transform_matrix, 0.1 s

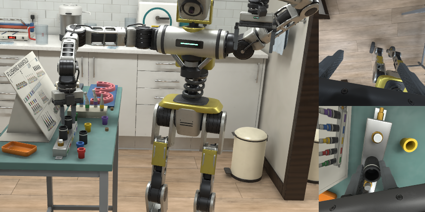R 457 -388 64, 0 0 -100, -66 75 0, 30. L 338 272 390, 0 0 -100, 0 -100 0, 110. Base. Camera 1832 334 626, -92 -24 -30, -27 96 5
right matrix: -0.747 -0.664 0.003 0.457 -0.664 0.747 0.003 -0.388 -0.005 0.000 -1.000 0.064; gripper: 0.030
left matrix: 1.000 0.001 0.001 0.338 0.001 -1.000 0.000 0.272 0.001 0.000 -1.000 0.390; gripper: 0.110
base: 0.000 0.000 0.000

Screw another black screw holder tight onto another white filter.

right matrix: -0.762 -0.648 0.002 0.457 -0.648 0.762 0.002 -0.388 -0.003 0.000 -1.000 0.064; gripper: 0.000
left matrix: 1.000 0.001 0.001 0.338 0.001 -1.000 0.000 0.272 0.001 0.000 -1.000 0.389
